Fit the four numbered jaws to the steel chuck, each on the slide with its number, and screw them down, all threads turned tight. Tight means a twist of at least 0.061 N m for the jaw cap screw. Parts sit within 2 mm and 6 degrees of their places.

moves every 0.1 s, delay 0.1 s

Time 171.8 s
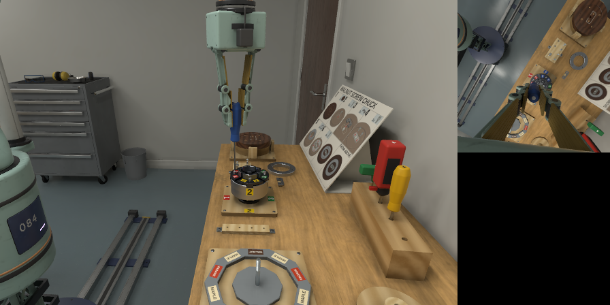C522 R503548428500600500585500552025e409393423

R500501500500460500500
R500502500500463500500
R500503500500477500500
R500504500500492500500
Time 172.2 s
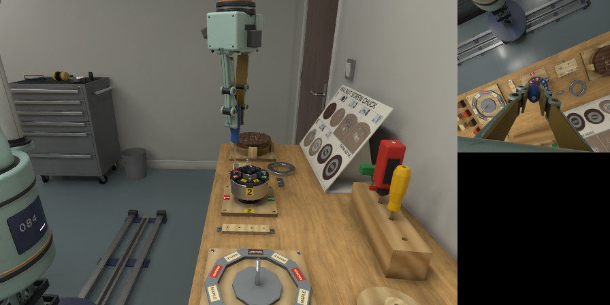C522 R503548428500600500551500586025e409393423

R500503500
hold
hold
R500500500500517500500
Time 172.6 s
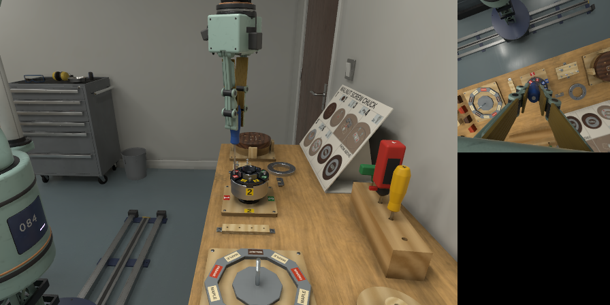C522 R503549428500600500549500587025e409393423

R500501500500534500500
R500501500500540500500
R500501500500540500500
R500501500500540500500
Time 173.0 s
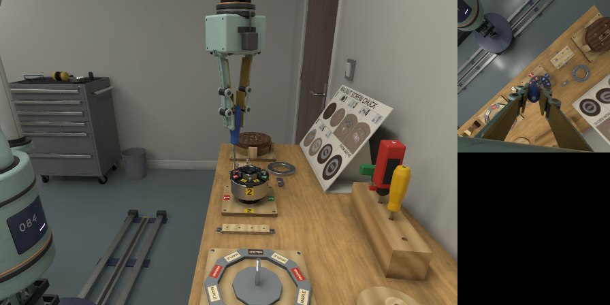C522 R503549428500600500584500555025e410393423

R500501500500540500500
R500501500500540499500
R500501500500541500500
R501501500500541500500
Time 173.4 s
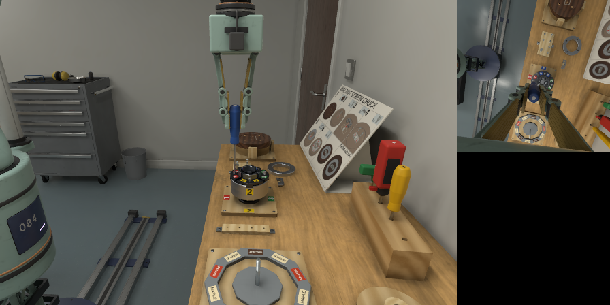C522 R503549428500600500600500497025e409393423

R501501500500541500500
R500501499500540499500
R500501499500540499500
R500501500500540499500
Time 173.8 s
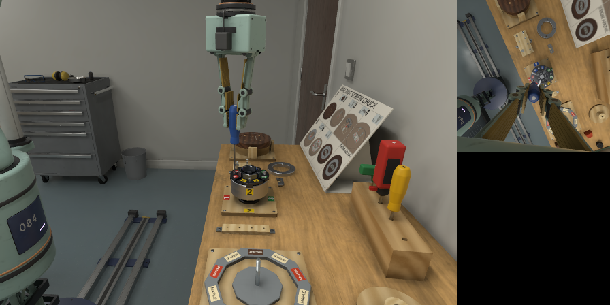C522 R503549428500600500574500433025e410393422

R501501500500541500500
R500501500499541500500
R500501500500540499500
R500501500500540499500
